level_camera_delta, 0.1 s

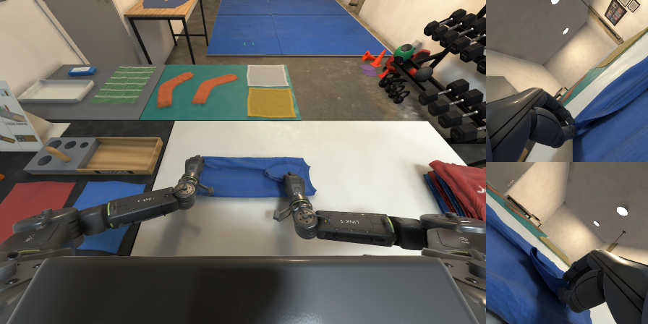R 171 584 288, 0 82 57, 0 -57 82, 0, tips 14 36 101, 18 49 104, 4 49 104, -10 46 102, -23 48 92. L -177 594 376, 0 82 57, 0 57 -82, 0, tips 13 -37 102, 17 -49 105, 3 -47 104, -11 -44 102, -24 -45 92. Base. Head 0 57. Camera 622, 0 84 55, 100 0 0

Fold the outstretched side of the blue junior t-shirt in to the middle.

R500499499497500500501t499497502i500500501m500501500r500504500l500504500 L500499499497500500508t500509502i501498501m500496501r500492500l500494500 B500500500
